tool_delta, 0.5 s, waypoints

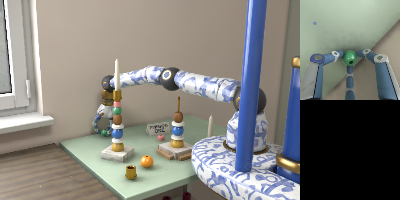R -209 589 1618, -12 98 16, -62 -20 76, 39, tips 0 -27 146, 24 14 147, -24 14 147. Base. Camera 613, 0 26 97, 100 -1 0

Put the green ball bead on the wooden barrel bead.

R500500500500500500479t500514495i483490492m517490492 B499500500
